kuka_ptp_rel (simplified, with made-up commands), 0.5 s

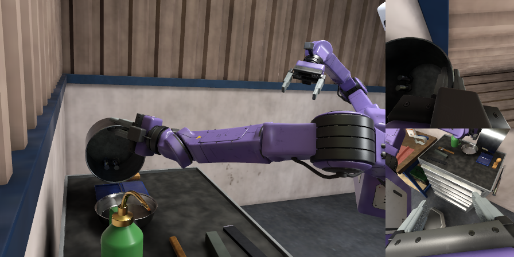R joints 142 67 85 124 122 77 -43, 340 -87 316, 16 73 -66, 99 -11 12, 94. L joints 130 60 37 90 -43 31 35, 731 397 221, 99 -6 10, -11 -24 97, 13. Torso joints 746. Camera 232 1030 405, 40 -89 -22, -91 -42 6

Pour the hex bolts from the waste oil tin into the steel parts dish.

R: PTP_REL {A1 0.05, A2 -0.02, A3 0.03, A4 -0.03, A5 0.02, A6 0.04, A7 0.01}
L: PTP_REL {A1 -0.54, A2 0.58, A3 -1.27, A4 2.67, A5 -0.70, A6 6.95, A7 -1.88}
L: GRIP(0.3)
